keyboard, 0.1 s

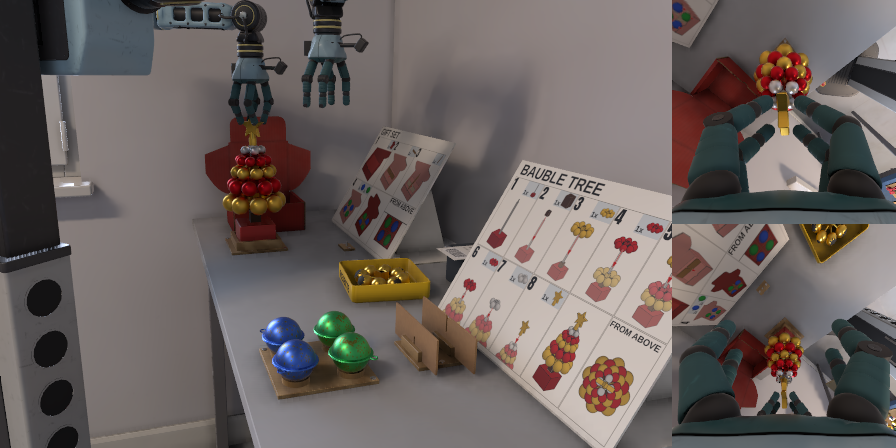R -19 57 1284, 0 100 0, -43 0 -90, 100, tips 19 -58 131, 19 58 131, -19 58 131, -19 -58 131. L -193 102 1368, 0 100 0, -43 -1 -90, 21, tips 19 18 131, 19 -19 131, -19 -18 131, -19 18 131. Base. Camera 1168, 0 25 97, 100 0 0

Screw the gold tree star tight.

L> r2 q11 thumb 0 1 0
